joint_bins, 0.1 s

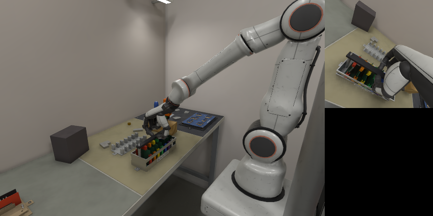R joints -6 -12 139 -1 19 -8, 503 69 98, -1 1 -100, 99 11 0, 8, tips 25 46 154, 25 87 156, 9 64 89, -15 60 80, -31 59 72. Torso joints 432. Base. Camera -31 611 494, 64 -71 -30, -74 -67 -1

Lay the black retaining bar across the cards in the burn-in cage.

128 125 126 126 133 127 37 128 124 128 128 132 128 128 128 131 128 127 130 128 126 130 128 128 128 128
